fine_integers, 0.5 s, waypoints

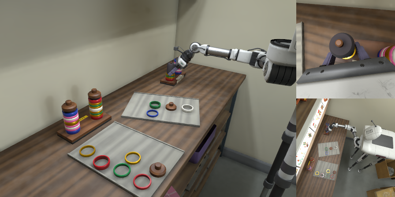R 845 -263 73, 58 28 -77, 42 -91 -1, 58. Base. Camera 241 943 588, 48 -74 -47, -83 -55 3
84481,-26268,7323,-27519,-6045,-9924,5796,0,0,0

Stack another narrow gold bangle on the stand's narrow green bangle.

84511,-26259,7366,-27518,-6046,-9923,6896,-7,7,-1
